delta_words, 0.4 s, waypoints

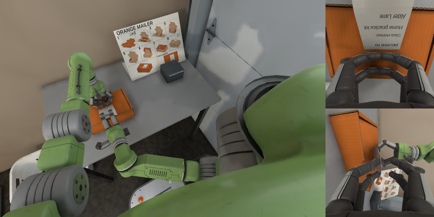R -250 623 314, -48 23 85, -11 -97 20, 21, tips 18 -5 145, 18 32 147, -18 31 147, -18 -7 148. L -315 675 429, 8 99 -14, -87 1 -50, 0, tips 19 9 130, 18 -5 130, -18 -6 127, -18 6 127. Base. Camera 1554, 0 86 51, 100 0 0

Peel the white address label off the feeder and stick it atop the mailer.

R away 1 close 5t500501500i500494501m500494502r500501500 L right 1 down 8 near 4 tipnear 1 open 1t500491494i500513490m500510493r500489493 B500500500
